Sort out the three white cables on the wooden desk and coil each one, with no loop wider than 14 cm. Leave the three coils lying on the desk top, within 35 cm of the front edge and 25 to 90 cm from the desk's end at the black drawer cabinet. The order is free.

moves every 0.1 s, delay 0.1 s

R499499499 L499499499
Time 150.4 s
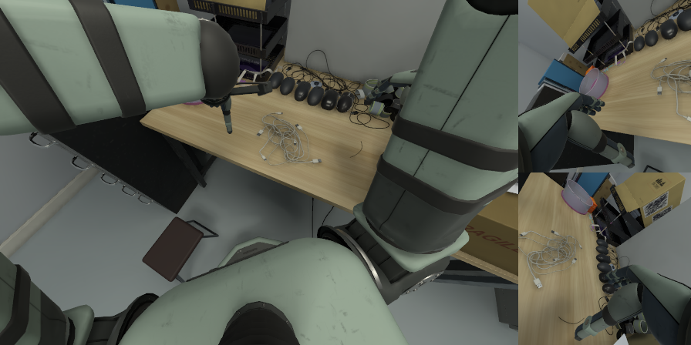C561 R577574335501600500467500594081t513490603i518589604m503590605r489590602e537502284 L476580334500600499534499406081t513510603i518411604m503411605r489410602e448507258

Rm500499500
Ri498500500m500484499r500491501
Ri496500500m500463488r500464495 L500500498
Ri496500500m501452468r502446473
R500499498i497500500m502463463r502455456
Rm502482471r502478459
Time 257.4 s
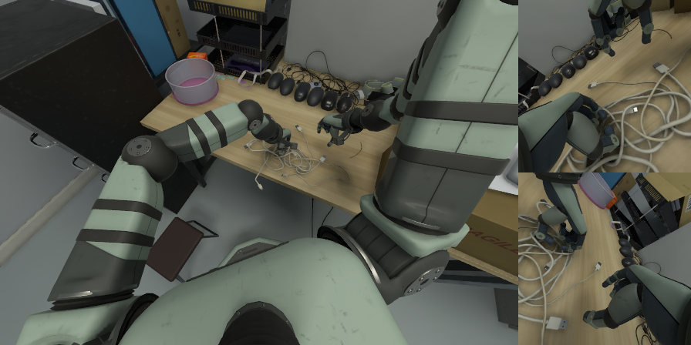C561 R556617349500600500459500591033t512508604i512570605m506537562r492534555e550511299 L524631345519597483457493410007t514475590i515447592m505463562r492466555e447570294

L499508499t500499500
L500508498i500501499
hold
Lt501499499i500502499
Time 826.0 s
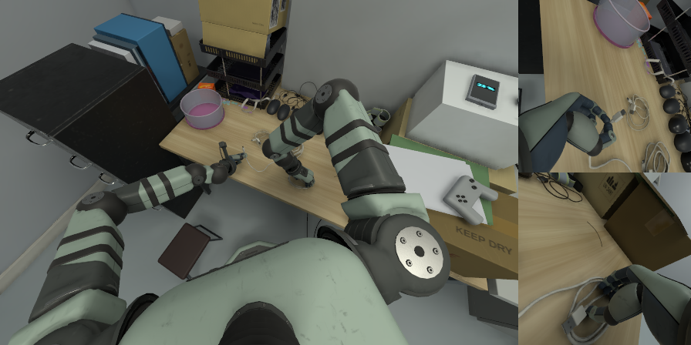C561 R547668334504600508595498469033t513516604i517562606m503562605r490562602e541565329 L485652354578526557555429457000t514468591i516458592m505462553r492464547e409598277

R501502498500535501500 L502500499491497501500
R501502498499543501500e515509502 L503500500489496501500
R501501498499545501500e514505501 L504501500488496501500
R501501498500545501500 L506502499489497501500
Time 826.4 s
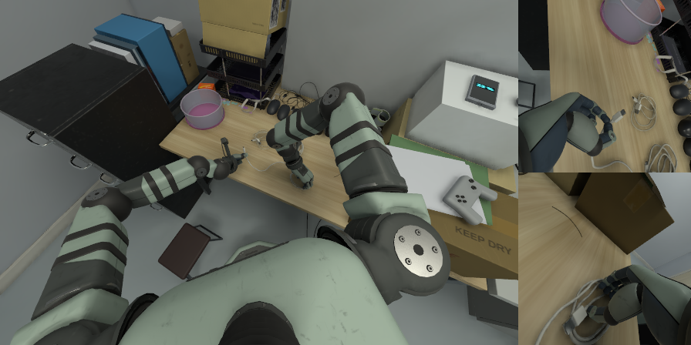C561 R548669333508600504563498422033t512517604i517562606m503562605r490562602e547567329 L486653354575535556558424471000t514468591i516458592m505462553r492464547e413596280

R500501499500545501500 L507504498490497501500
R500501499500545501500 L508505499490497501500
R499500499501545501500 L510506500490497501500
R499500498501545501500 L511507500491497501500
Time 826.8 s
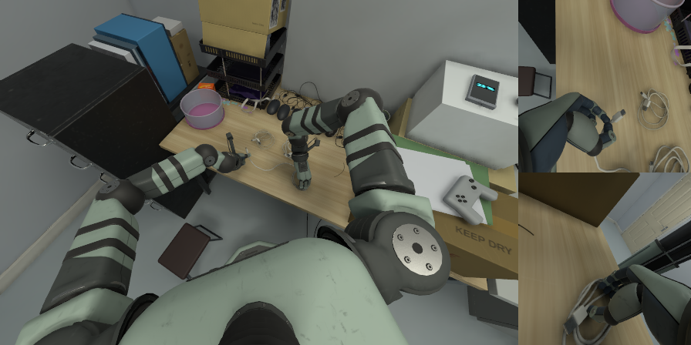C561 R548669332509600499502498400033t512517604i517562606m503562605r490562602e561571328 L489655354572545554560422485000t514468591i516458592m505462553r492464547e421595285

R499500499501544501500 L511507499491497501500
R500500499500539501500 L509506499492498501500
R499500500501533501500t501499500e539516482 L507504500493498501500
R498500500501522501500e528520485 L505503499
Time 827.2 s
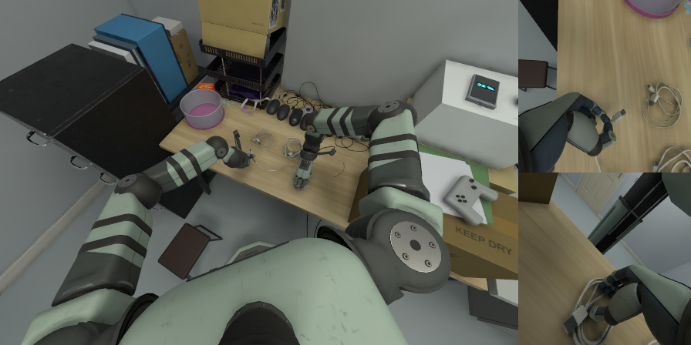C561 R547669332507600494447499415033t512517604i517562606m503562606r490562602e580576322 L493659354569552550562421497000t514468591i516458592m505462553r492464547e430595288

R500500500501512501500 L503503499498499501500
R500500500501505500500 L501502499
Rt501498501
hold
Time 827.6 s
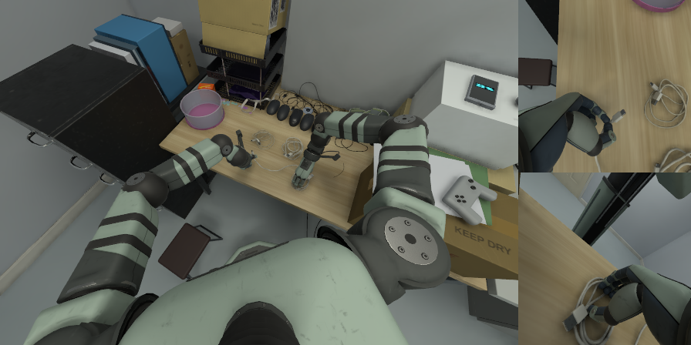C561 R547669332506600494438499421033t512517604i517562606m503563606r490562602e585580319 L494660355568554550562422499000t514468591i516458592m505462553r492464547e432595288

hold
Rt501498500m500501500
hold
Rm501500500
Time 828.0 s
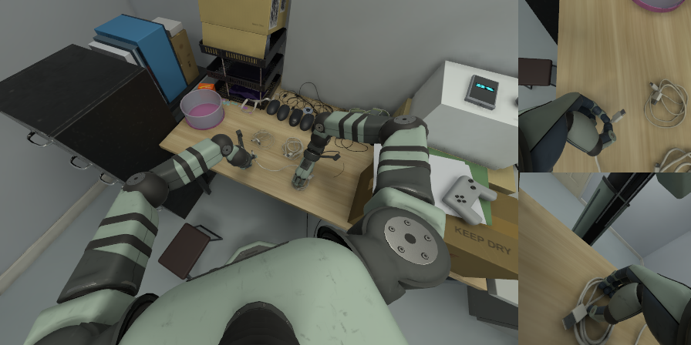C561 R547669332506600494438499421033t512517605i517562606m503563605r490562602e585580319 L494660355568554550563422499000t514468591i516458592m505462553r492464547e432595288

R500500499500500500500t501498500
hold
hold
hold
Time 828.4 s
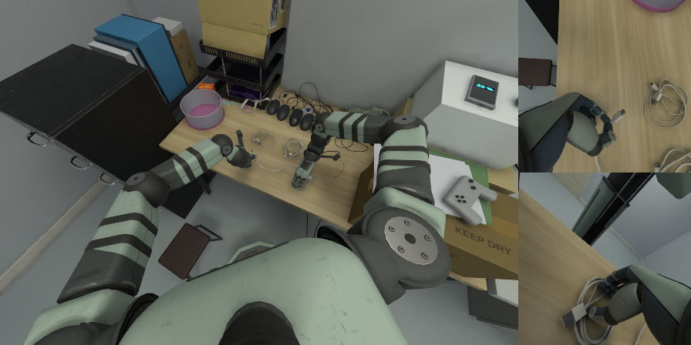C561 R547669332506600494438499421034t513516605i517562606m504562605r490562602e585580319 L494660354568554550563422499000t514468591i516458592m505462553r492464547e432595288

hold
Rm499500500
hold
R499499500500494500500t501500500
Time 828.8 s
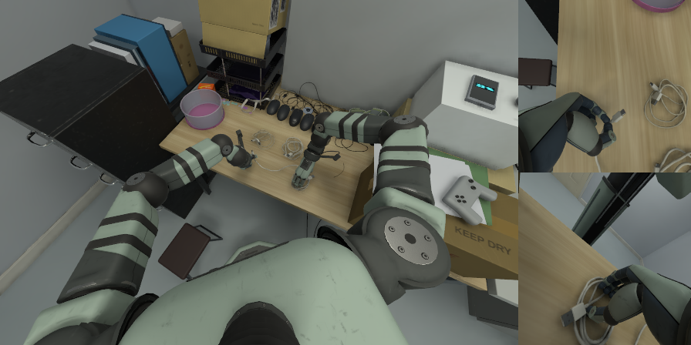C561 R547669332506600494438499421034t513516605i517562606m503562605r490562602e585580319 L494660354568554550563422499000t514468591i516458592m505462553r492464547e432595288

R499499501500486500500
R498499501500482500500t500501500 L499499499500500499500
R499498500500481500500t499501500
R499495500501481500500e477490511
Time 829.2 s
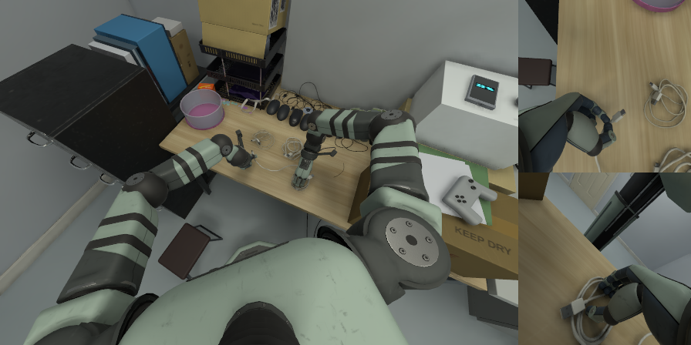C561 R547669333507600495455498411034t514516605i517562606m503562605r490562602e579579322 L494660354568553550562422499000t514468591i516458592m505462553r492464547e432595288

R500492499501483500500e479485510 L500499498
R500489499500485500500e482487506
R500486499500487499500e484485506
R500482499500489499500e488482505
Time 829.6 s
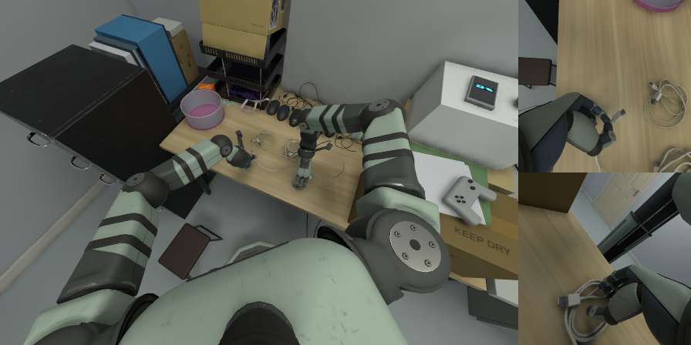C561 R547666333507600497478499402033t513516605i517562606m503562605r490562602e571574326 L494660354568553550562422499000t514468591i516458592m505462553r492464547e432595288

R499478499500490500500e490477504
R499485498500494500500
R500493498
hold
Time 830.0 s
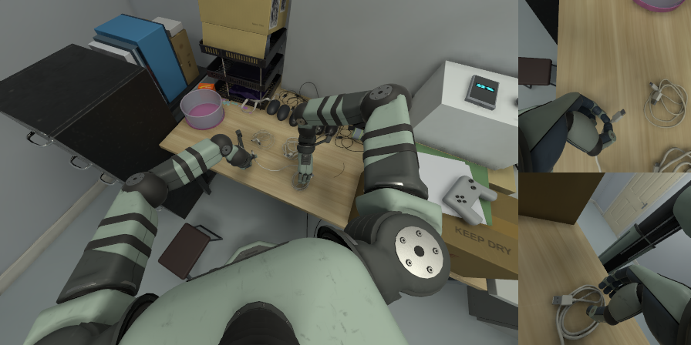C561 R548659333508600498489499401033t513516605i517562606m503562605r490562602e568566326 L495660354568553550562421499000t514468591i516458592m505462553r492464547e432595288

hold
R499499499500486500500t500499500r500501500e479494504
R498499499500472500500t500496500i500504500m501504500r500504500
R497498500500461500500t500495500i500505500m501505500r500505500
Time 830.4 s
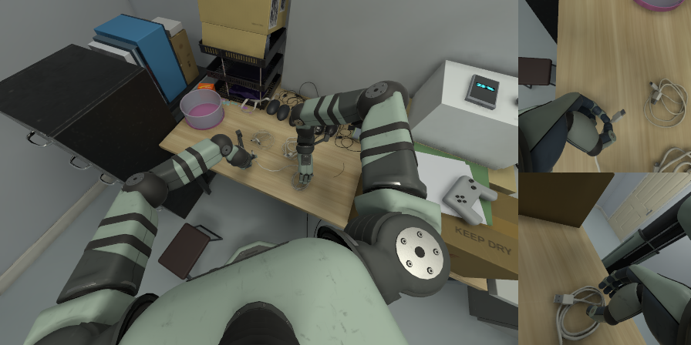C561 R547659333508600499503499400034t513516605i517562606m503562605r490563602e565564327 L494660354568553550562422499000t514468591i516458592m505462553r492464547e432595288

R498498499500455500500
R498498499500450500500m500502500
R498499499501446500500
R498499499501444500500
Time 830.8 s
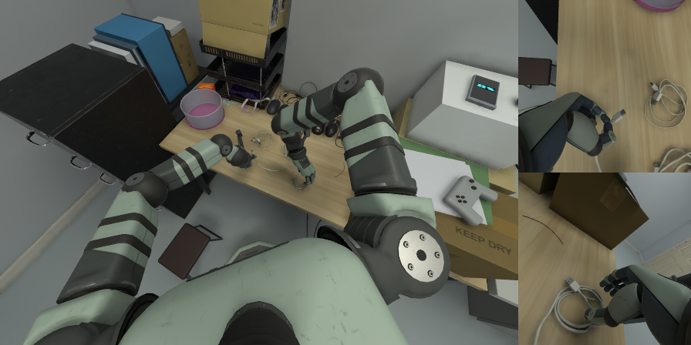C561 R547658334506600505573499432043t513512605i517567606m504567605r490567602e547557328 L495660354569553550562421499000t514468591i516458592m505462553r492464547e432595288

R497499499501444500500
R496499498500445500500
R496499498500444500500
R496501498501444501500
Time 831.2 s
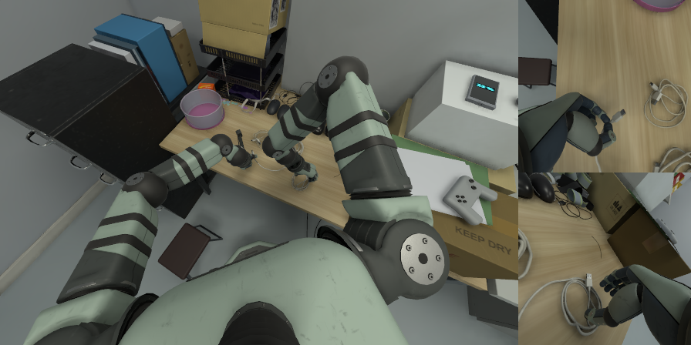C561 R546658334501600508600499509043t513512605i517567606m504567605r490567602e537551326 L495660354568553550562421499000t514468591i516458592m505462553r492464547e432595288

R496504497501445501500
R497504497501449501500
R497504497501454501500
R498504498501462501500
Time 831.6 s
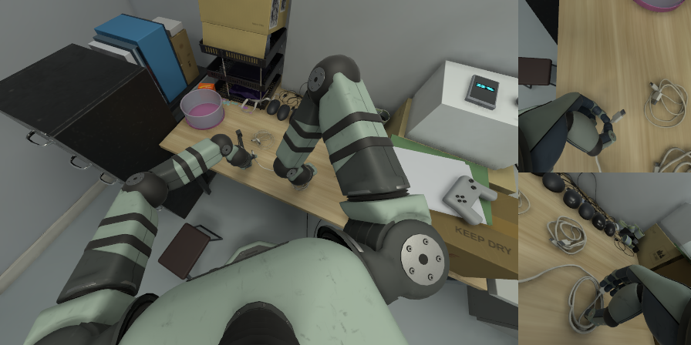C561 R544660333494600506566499575043t513512605i517567606m503567605r490567602e535552326 L495660355568553550562421499000t514468591i516458592m505462553r492464547e432595288

R498504498501469500500
R499504498501475500500
R499504498501480500500
R499503499501484500500
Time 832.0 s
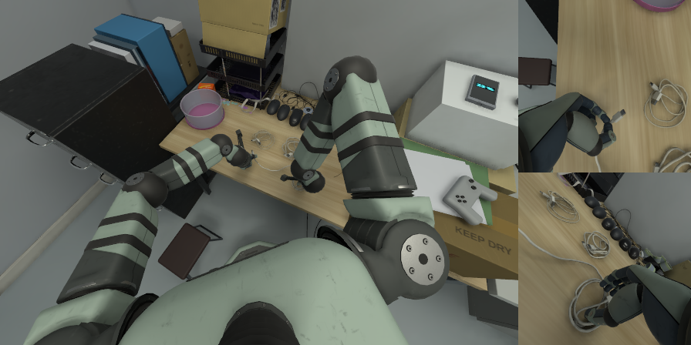C561 R544662333493600504535499594043t513512605i517567606m503567605r490567602e542553327 L495660354568553550562421499000t514468591i516458592m505462553r492464547e432595288

R499502499500487500500
R499503499500486500500
R499504498500484500500
R499501499500487500500
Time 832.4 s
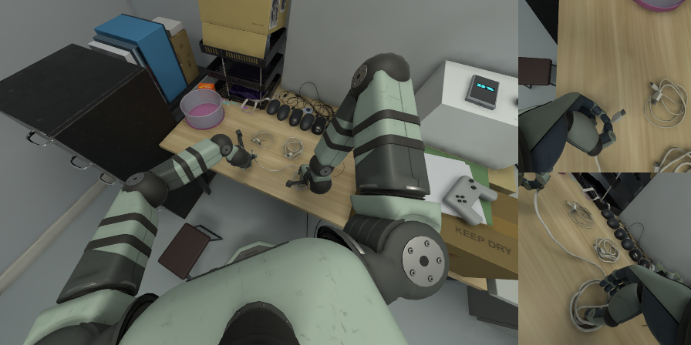C561 R544665333492600502511499599043t513512605i517567606m503567605r490567602e559551326 L495660354568553550562421499000t514468591i516458592m505462553r492464547e432595288

hold
hold
hold
R499500499
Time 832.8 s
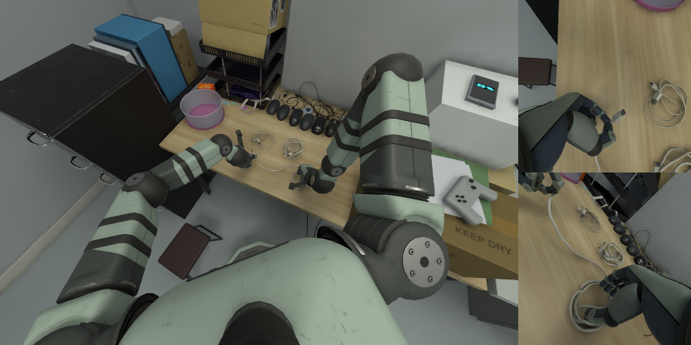C561 R543664333492600501506499600043t513512605i517567606m503567605r490567602e560551326 L494660354569553550562421499000t514468591i516458592m505462553r492464547e432595288

R501502501
R502504502
R501506501
R500507499
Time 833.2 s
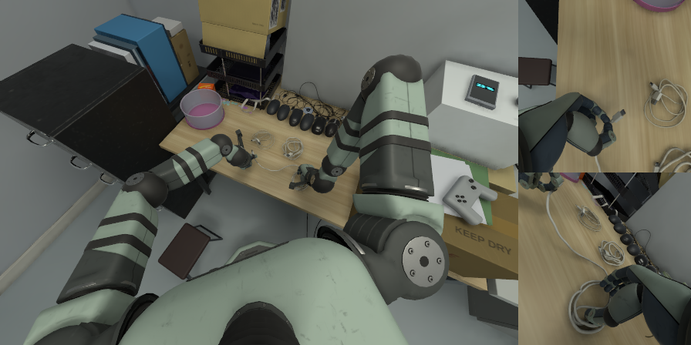C561 R544666334492600501506499600043t513512605i517567606m503567605r490567602e560552326 L494660354568553550562422499000t514468591i516458592m505462553r492464547e432595288

R499508499
R500508499501501500500e503511502
R500505499501505500500
R500501498500509500500 L500500498
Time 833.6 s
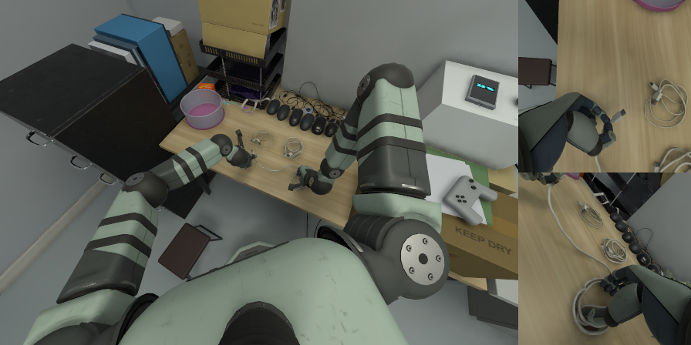C561 R544670334492600502509499600043t513512605i517567606m503567605r490567602e561556327 L494660354568553550562422499000t514468591i516458592m505462553r492464547e432595288

R499499499500511501500 L500500498
R499499500500511500500
R500500500500511500500
R500500500500512500500 L500500499
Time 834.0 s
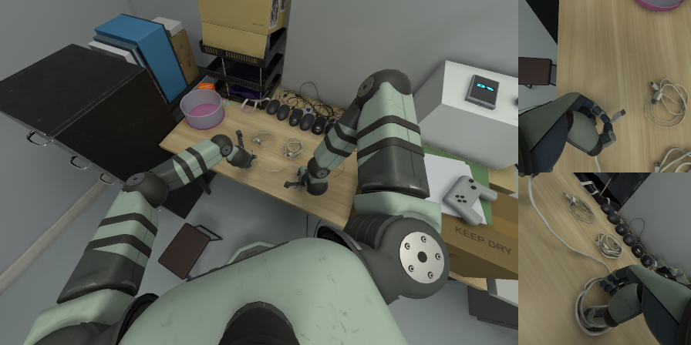C561 R544670334492600503523499597043t513512605i517567606m504567605r490567602e562559327 L495660354568553550562421499000t514468591i516458592m505462553r492464547e432595288

R500500499500513499500
R500500499500515499500 L501500498
R500500499500518500500
R500500499499523500500 L501500498
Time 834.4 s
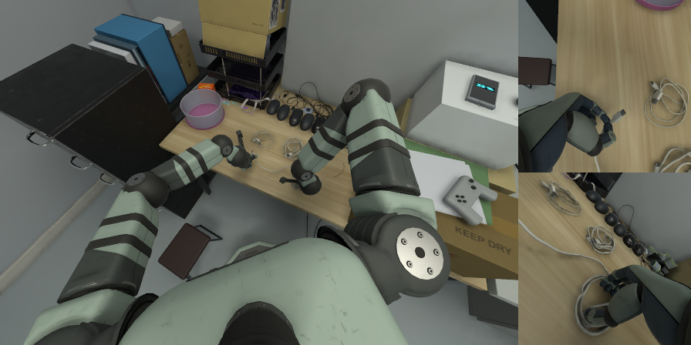C561 R544669334493600505546499589043t513512605i517567606m504567605r490567602e555565329 L495660354568553550562421499000t514468591i516458592m505462553r492464547e433595288

R501500499499532499500e463502501 L501500498499500500500
R501501499499540499500e456496499 L502500498
R501500499500544499500 L503500498500499499500
R501500499500545500500m499501501e481495498 L504501497500498499500
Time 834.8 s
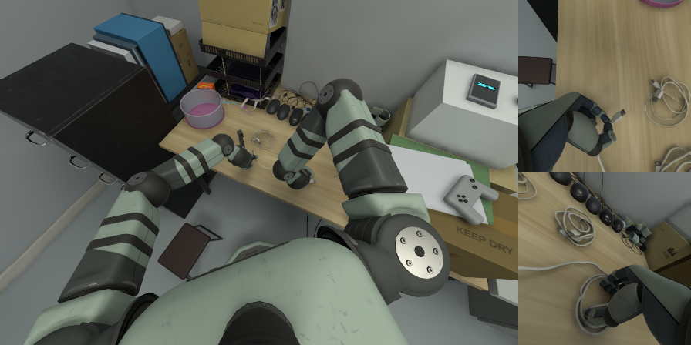C561 R545669335497600508585499552043t513512605i517567606m504567605r490568602e541564329 L496660354569553550561421500000t514468591i516458592m505462553r492464547e434595289

R502500500500545500500e487497498 L506502496500497498500
R502500500499544500500 L506501496500497498500
R501500499499545500500e500503500 L507501496500497498500
R501500499499545500500 L509501496500496498500
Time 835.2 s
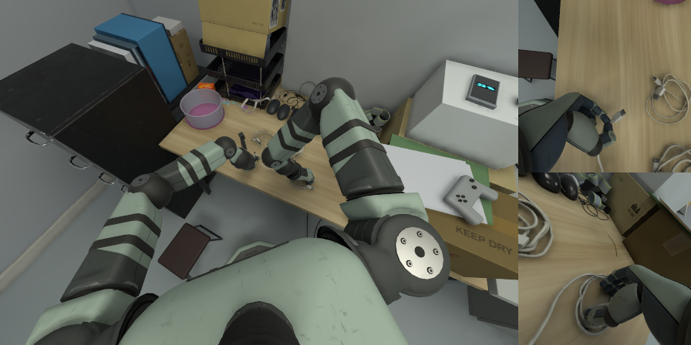C561 R545669335502600509599499488043t513511605i517567606m503567605r490568602e538564329 L499661353568552552559420503000t514468591i516458592m505462553r492464547e435597288

R500500499500544500500 L511502495500493498500
R500500498500544500500 L513501494499491499500
R498500498500544500500 L514500493499491499500
R497500499500544500500 L514501492499491499500
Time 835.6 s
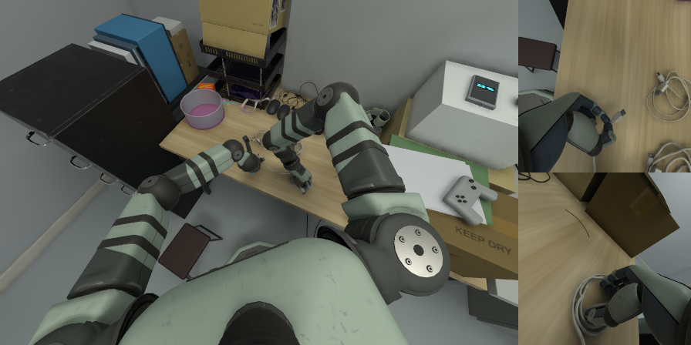C561 R545669334507600505571499430043t513511605i517567606m503568606r490568602e544568329 L504662351562551559557418510000t514468591i516458592m505462553r492464547e440599288

R495500498500545500500e516508501 L514501493500490498500
R494499498500544501500e521505500 L514500493500490498500
R494499498500545501500 L513501493499490498500
R495499498500544500500 L512501494499489499500
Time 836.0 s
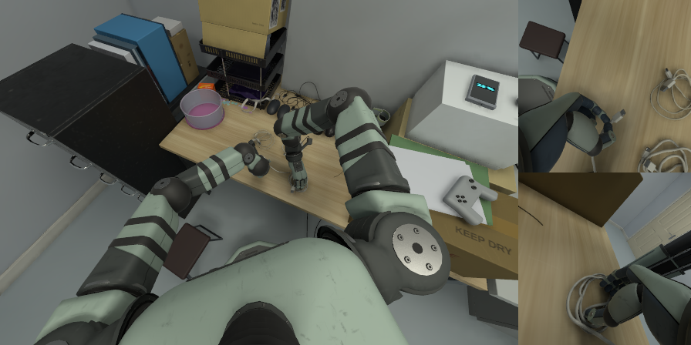C561 R543669334508600501521499402043t513511605i517567606m503568606r490568602e551570329 L509663349556550567553417518000t514468591i516458592m505462553r492464547e445601288

R497499499500541500500 L512500494500489499500
R498499498500536500500 L511500494500491499500
R498499498500532500500 L508500494500492499500
R497498498500528500500e535518486 L506500495500493499500
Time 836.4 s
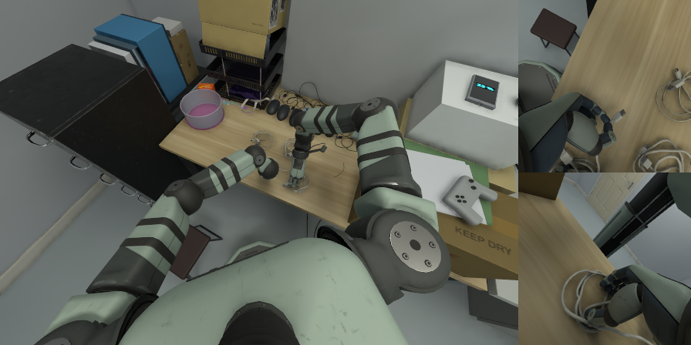C561 R541669333507600495458499409043t513511605i517567606m503568606r490568602e571575325 L514663347545549574548416527000t514468591i516458592m505462553r492464547e453602286

R498499498501520500500 L505500497500495499500
R500499498500511500500 L503500498
R500499499500504500500
hold
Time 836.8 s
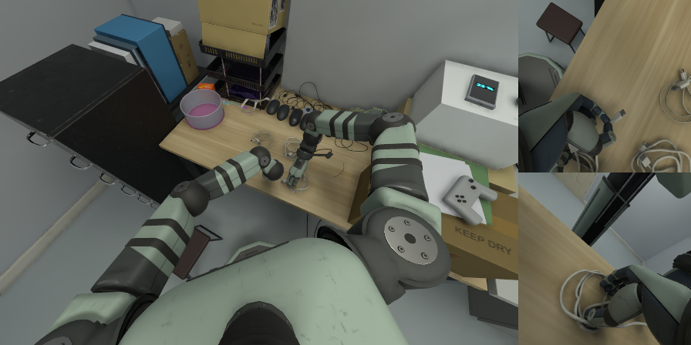C561 R541669333506600494441499419043t513511605i517567606m503568606r490568602e579581321 L515663347542549576546416529000t514468591i516458592m505462553r492464547e455603286

R499499499
Rm501499499
hold
hold
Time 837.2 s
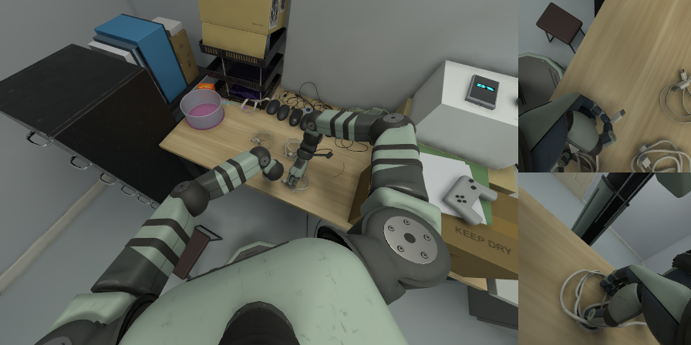C561 R541669333506600494441499419043t513512605i517567606m504567605r490568602e580581321 L515664347542549576546416529000t514468591i516458592m505462553r492464547e455603286

hold
L499499499
hold
hold
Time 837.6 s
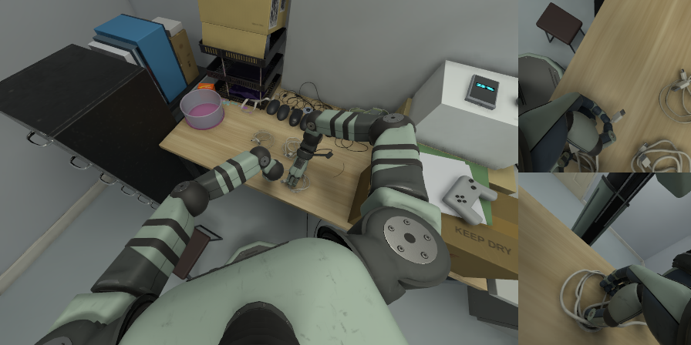C561 R541669333506600494441499419043t513512605i517567606m504567605r490568602e580581321 L515664347542549576546416529000t514468591i516458592m505462553r492464547e455603286

L499499498494491491500
L500498496489482483500
L499499495487478481500
L499499495488478482500
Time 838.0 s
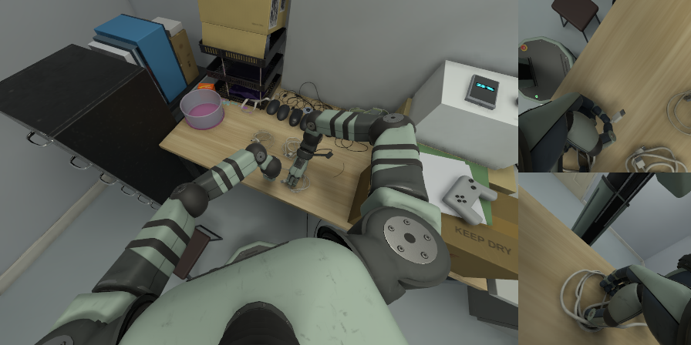C561 R541669333506600494441499419043t513511605i517567606m504567605r490568602e579581321 L515663346537551578526414544000t514468591i516458592m505462553r492464547e455604285

L499499495490479483500
L499498495491479484500
L499498495491479484500
L499499494490480485500
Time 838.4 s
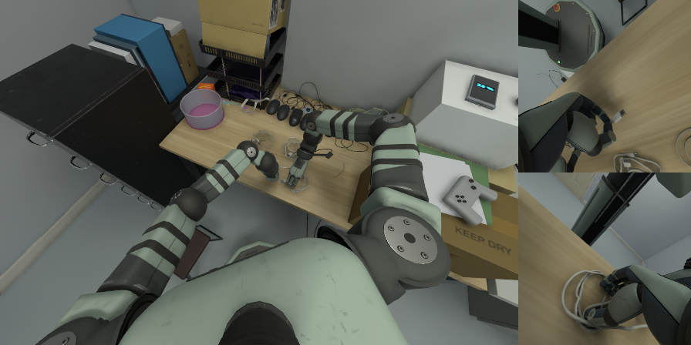C561 R541669333506600494441499419043t513511605i517567606m504567605r490568602e579581321 L514663345523556579484422560000t513468591i516458592m505462553r492464547e453609283

R500499498500498500500 L500499492488481485500
R501499498500495500500 L501499491486483485500
R501499498500493500500 L500499491486485486500e496498502
R501499498500493500500 L500499491485486486500e493493505
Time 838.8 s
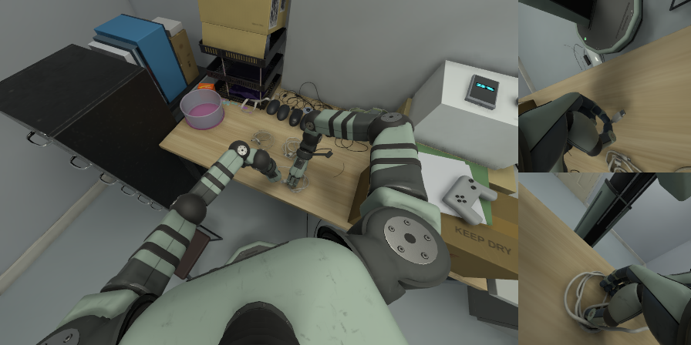C561 R542669333506600494446498416043t513511605i517567606m504567605r490568602e578581322 L515663342517567572452442565000t513468591i516458592m505462553r492464547e451611282

R500499498500493500500e492503503 L501499491484487487500e494491506
R500499498500493500500 L502499490484488488500e496492505
R501500497500494500500 L502499489484489487500e494494504
R501499498501494500500 L502499489483490485500e495497502
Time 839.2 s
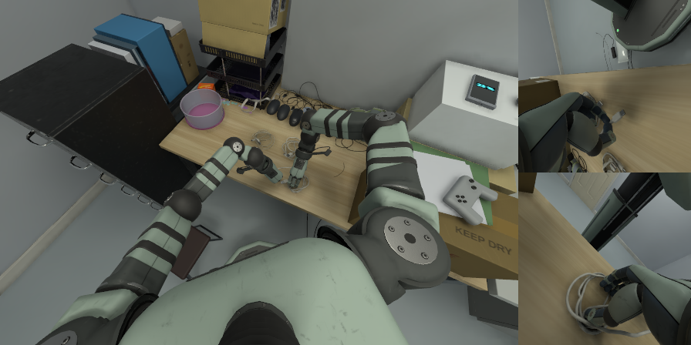C561 R542669333507600495455498411043t513511605i517567606m504567605r490568602e575581323 L516664337519579558431469566000t513468591i516458592m505462553r492464547e448609283

R501499498501493500500e491495504 L503499489484491484500e495501500
R501499498500493500500 L504500489485491483500e494506496
R501499498500493500500 L504500490487490483500
R501499498500493500500e489494505 L504501490488488483500
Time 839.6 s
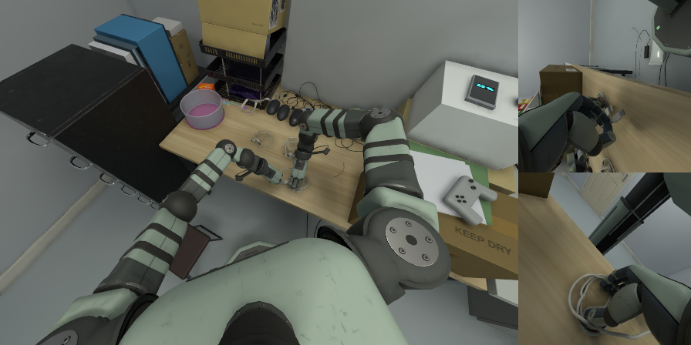C561 R543669332507600496464498407043t513511605i517567606m504567605r490568602e573580324 L518664333532585542419502558000t513468591i516458592m505462553r492464547e445612281

R501499498500493500500 L505501489489487483500
R501499497500494499500 L505501489490486483500
R500499497500496499500 L505501491492487485500
R500499498500497500500 L504501492494488488500
